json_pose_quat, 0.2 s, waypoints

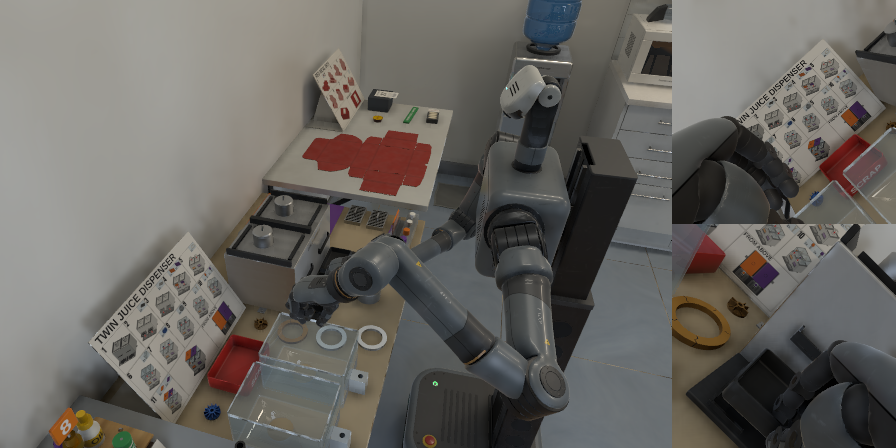R 499 20 59, 16 -3 -99, 98 10 16, 0, tips 17 41 124, 24 56 125, 6 53 125, -13 42 57. L 451 429 376, 8 -1 -100, -98 18 -9, 17, tips 17 -30 123, 25 -64 124, 6 -63 125, -13 -40 66. Base. Camera 246 1094 1115, 19 -79 -59, -97 -24 1
{"right": {"position": [0.499, 0.020, 0.059], "rotation": [0.070, 0.671, 0.737, 0.043], "gripper": 0.000, "thumb": [0.017, 0.041, 0.124], "index": [0.024, 0.056, 0.125], "middle": [0.006, 0.053, 0.125], "ring": [-0.013, 0.042, 0.057]}, "left": {"position": [0.451, 0.429, 0.376], "rotation": [0.028, -0.640, 0.767, -0.033], "gripper": 0.017, "thumb": [0.017, -0.030, 0.123], "index": [0.025, -0.064, 0.124], "middle": [0.006, -0.063, 0.125], "ring": [-0.013, -0.040, 0.066]}, "base": [0.000, 0.000, 0.000]}

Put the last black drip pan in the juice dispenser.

{"right": {"position": [0.507, 0.018, 0.045], "rotation": [0.072, 0.672, 0.735, 0.044], "thumb": [0.020, 0.060, 0.116], "index": [0.023, 0.046, 0.120], "middle": [0.006, 0.042, 0.119], "ring": [-0.013, 0.041, 0.057]}, "left": {"position": [0.450, 0.429, 0.376], "ring": [-0.013, -0.040, 0.067]}}
